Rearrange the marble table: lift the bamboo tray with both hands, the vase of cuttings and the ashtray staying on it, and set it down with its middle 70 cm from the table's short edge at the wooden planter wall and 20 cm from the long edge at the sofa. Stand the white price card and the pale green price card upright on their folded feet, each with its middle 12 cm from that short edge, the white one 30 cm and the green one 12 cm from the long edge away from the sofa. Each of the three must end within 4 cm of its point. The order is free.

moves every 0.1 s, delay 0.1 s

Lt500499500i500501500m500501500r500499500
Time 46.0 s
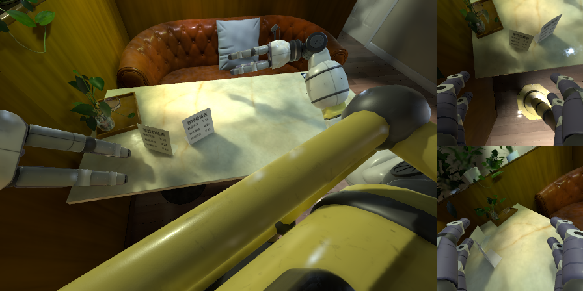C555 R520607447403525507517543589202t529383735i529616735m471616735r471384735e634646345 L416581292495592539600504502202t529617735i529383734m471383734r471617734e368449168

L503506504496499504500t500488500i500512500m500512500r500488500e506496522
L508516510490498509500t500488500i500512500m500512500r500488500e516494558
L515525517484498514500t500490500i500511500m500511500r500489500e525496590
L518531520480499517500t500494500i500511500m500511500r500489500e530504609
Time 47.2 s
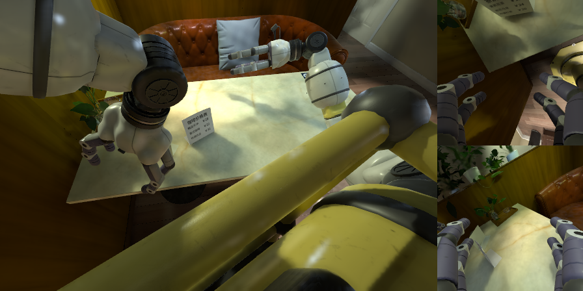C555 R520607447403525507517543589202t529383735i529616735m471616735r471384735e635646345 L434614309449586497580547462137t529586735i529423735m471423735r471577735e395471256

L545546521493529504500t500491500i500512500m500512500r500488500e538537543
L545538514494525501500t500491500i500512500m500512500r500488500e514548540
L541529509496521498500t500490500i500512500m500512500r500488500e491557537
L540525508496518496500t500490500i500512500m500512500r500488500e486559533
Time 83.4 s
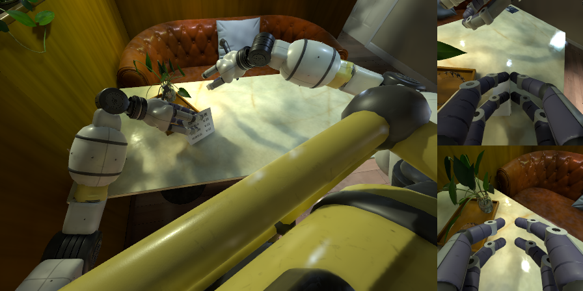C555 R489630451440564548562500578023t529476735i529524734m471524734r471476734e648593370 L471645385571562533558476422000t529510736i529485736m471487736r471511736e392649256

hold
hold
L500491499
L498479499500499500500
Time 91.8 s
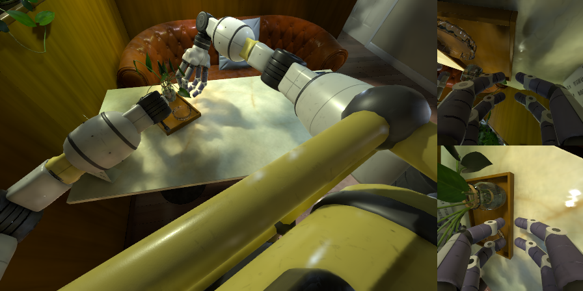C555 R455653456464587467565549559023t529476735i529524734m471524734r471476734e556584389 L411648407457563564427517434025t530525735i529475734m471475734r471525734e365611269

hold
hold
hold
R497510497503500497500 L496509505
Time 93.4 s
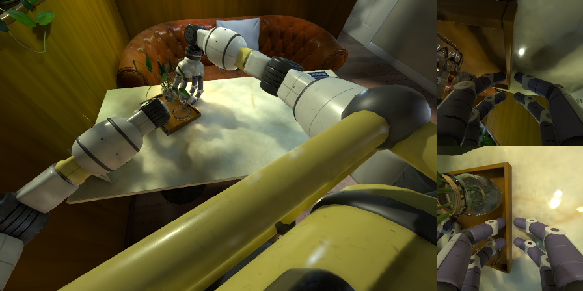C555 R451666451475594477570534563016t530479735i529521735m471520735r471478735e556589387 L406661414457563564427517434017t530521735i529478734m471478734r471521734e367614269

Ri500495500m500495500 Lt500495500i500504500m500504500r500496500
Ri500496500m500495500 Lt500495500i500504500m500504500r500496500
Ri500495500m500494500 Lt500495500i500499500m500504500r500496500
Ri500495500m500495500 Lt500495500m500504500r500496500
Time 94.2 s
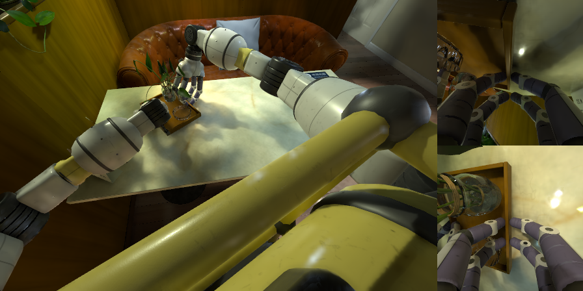C555 R451666451475594477570534563007t530478734i529511734m471510734r471477735e555589387 L406661414457563564427517434009t530514735i529479735m471488734r471512735e367614269

Rt500522491i500472485m500470484r500532486 Lt500487494i500518493m500516492r500484492
Ri500472485r500531486 Lt500480490i500529487m500527486r500473486
Rt500520491 Lt500479490i500531486m500530485r500471485
hold
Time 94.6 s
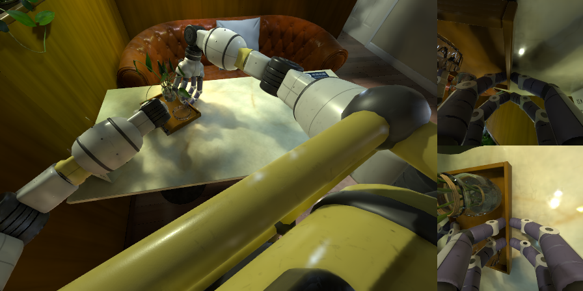C555 R451666451475594477570534563004t530480734i529510733m471509733r471479734e555589387 L406661414457563564427517434003t529511733i529482734m471490733r471509733e367614269

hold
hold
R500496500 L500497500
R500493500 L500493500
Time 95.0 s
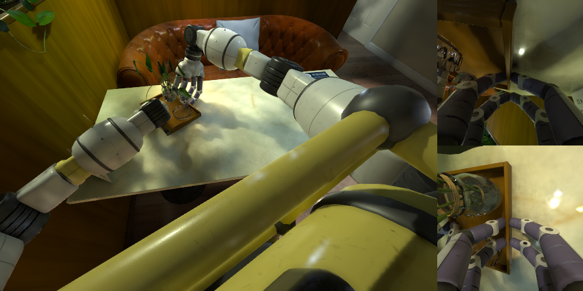C555 R451666451475594477570534563004t530480734i529510733m471509733r471479734e555589387 L406661414457563564427517434003t529510733i529482734m471490733r471509733e367614269

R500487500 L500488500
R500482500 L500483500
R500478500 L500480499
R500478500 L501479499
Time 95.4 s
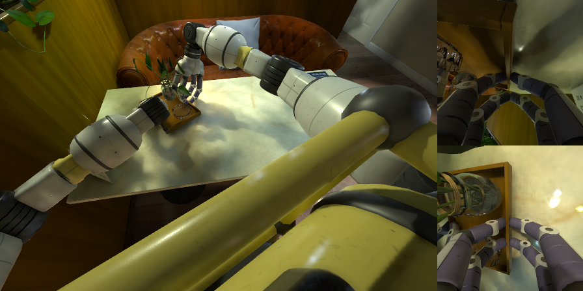C555 R451662451476594477570533563000t530482733i529507732m471506732r471482733e556586388 L406656414457563564427517434003t529511734i529482734m471490733r471509733e366612269

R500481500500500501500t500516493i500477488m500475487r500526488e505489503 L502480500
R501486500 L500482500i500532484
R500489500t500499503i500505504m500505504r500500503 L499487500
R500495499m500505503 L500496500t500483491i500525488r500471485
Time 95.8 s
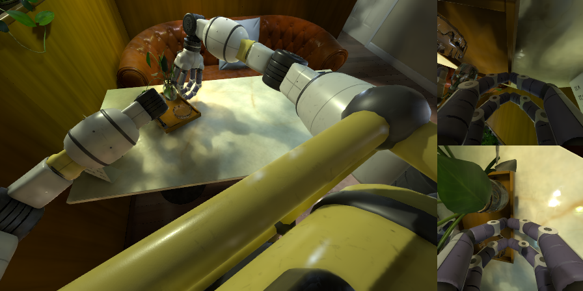C555 R451654451475594478570534563000t530485732i529504731m471504731r471485732e557583389 L406648414457563565427517434000t529507732i529488732m471490733r471509733e366609271

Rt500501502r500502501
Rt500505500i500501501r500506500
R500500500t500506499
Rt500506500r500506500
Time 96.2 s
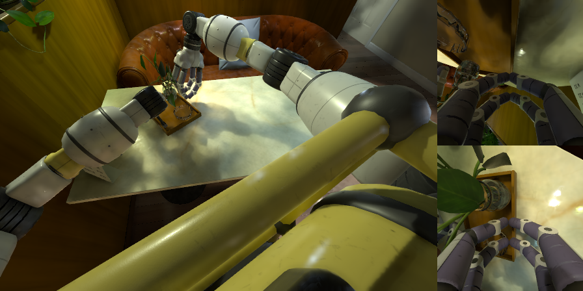C555 R451653451475594477570534563000t530486735i529509735m471510735r471486735e557583389 L406648414457563564427517434000t529507732i529488732m471490733r471509733e366609271

R501502501t500501499r500500498 L500502500t500486493i500522490m500526487r500474487
R502507502t500496500i500505500m500504500r500495499 L500506499t500498497i500509496m500511494r500490494
R503510502500499500500t500490499i500511499m500511499r500490499 L501509499500499500500t500513501i500493501m500491500r500509500
R503512503t500490500i500513500m500513500r500490500 L501511499t500519502i500486503m500483501r500517501
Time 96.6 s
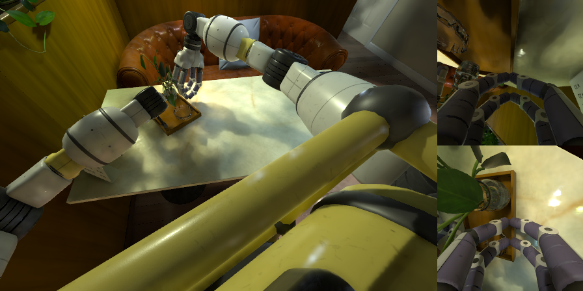C555 R451654452475594477570534563000t530486735i529511735m471511735r471486734e557583389 L406649414457563564427517434000t529508732i529488732m471490733r471510733e366610271

R503509503i500510500 L501509499m500484502
Lt500507501m500491502
R500502500 L500503499r500503501
R498506499r500499500 L500507500t500499500r500500501
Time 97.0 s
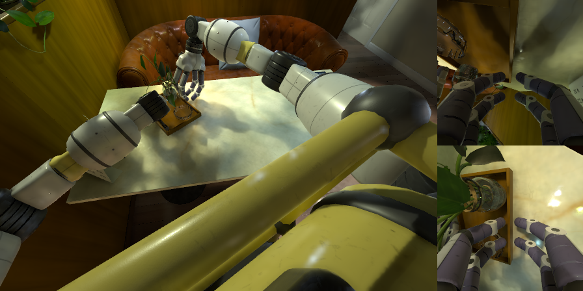C555 R452658453475594477569534563022t530476735i529524735m471524735r471477734e557585388 L406653413456563564427517433026t529526734i529475735m471474734r471526734e367612270

R498511498 L500512501i500501500m500501500r500499500
R497514497 L501514501
R498513498 L501513500
R498512498 L501511500t500499500
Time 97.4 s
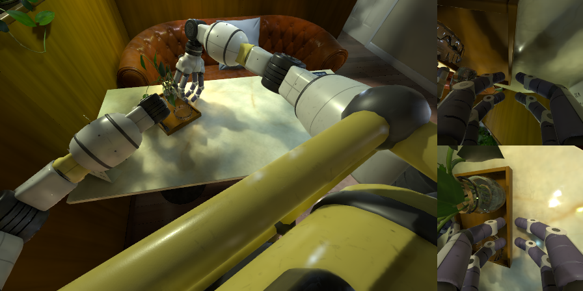C555 R451662452475594477569534563023t530476735i529524735m471524735r471476735e556587388 L406657414456563564427517433025t529526734i529475735m471474735r471526734e368614269

R498509499 L500509500m500501500r500499500
R499506499 L500506500
R499503499 L500504500
hold
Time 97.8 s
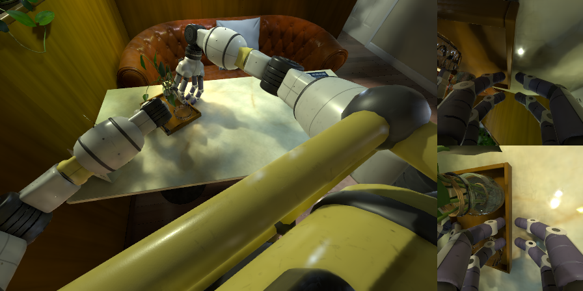C555 R451666451475594477569534563022t530476735i529524734m471524735r471476735e556589388 L407661414456563564427517433024t529525734i529475735m471475735r471525734e368615269

R500502500m500501500
L500500500
hold
R499503499t500503499i500499500m500498500r500502499 Li500503499m500502499r500498499
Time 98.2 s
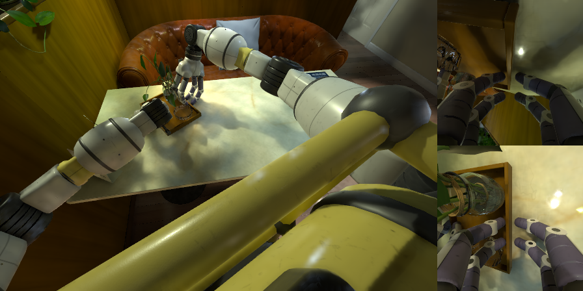C555 R451666451475594477569534563022t530476735i529524734m471523734r471476735e556589388 L407661414456563564427517433024t529525734i529475735m471475735r471525734e368616269

R497504498t500506498i500494498m500494498r500506498 L501501501t500495498i500509497m500509497r500491497
R497505497t500510496i500487495m500487495r500514495 L501502501t500496500i500505500m500505500r500496500
R498504498t500516493i500477491m500477491r500523491 Lt500497501r500498501
Rt500516493i500478490m500478490r500523490 L500501500t500498502i500502502m500501502r500499502
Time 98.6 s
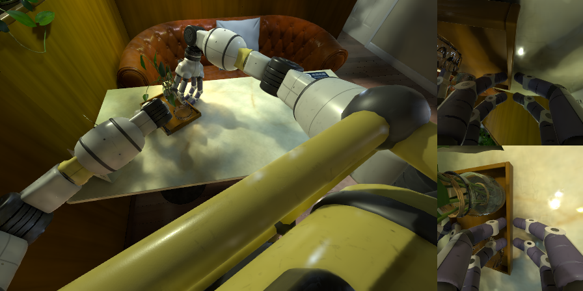C555 R450667450475594477569534563007t530483732i529516731m471515731r471483732e555589387 L407661414457563564427517434014t529521734i529481733m471481734r471520733e369616269

Rt500516493i500478490m500478490r500524489 Lt500496501i500503501m500504501r500497501
Lt500495500i500504500m500505500r500495500
Lt500494500i500505500m500506500r500495500
Lt500499500i500505500m500506500r500495500
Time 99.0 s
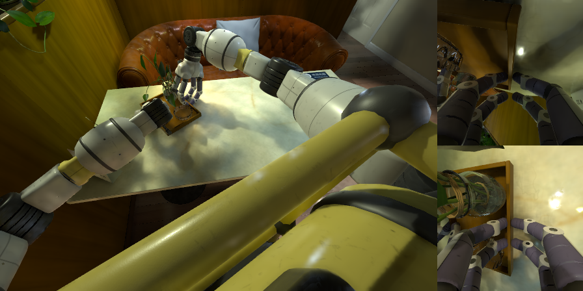C555 R450667450475594477570534564004t530484732i529514731m471514731r471484732e555589387 L407661414457563564427518434008t529517735i529483735m471485735r471516735e369616269

Li500506500m500506500r500495500
Lt500497499i500503499m500502500r500498500
Lt500488495i500513494m500511494r500489495
Lt500480491i500524488m500522488r500478488
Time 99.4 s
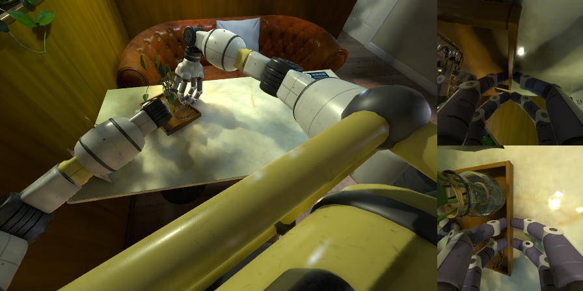C555 R450667450475594477570534564004t530484732i529514731m471514731r471484732e555589387 L407661414457563564427518434007t529517735i529484735m471489735r471513735e369616269

Lt500475488i500533483m500530483r500470484
hold
Lt500477489m500529485
hold
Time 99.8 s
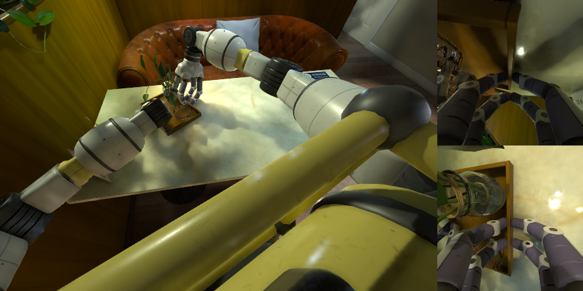C555 R450667450475594477570534564004t530484732i529514731m471514731r471484732e555589387 L407661414457563564427518434003t529514734i529486734m471491733r471510733e369616269

hold
R501499500 L500500500
R501497500 L500498500
R501494500 L500495500
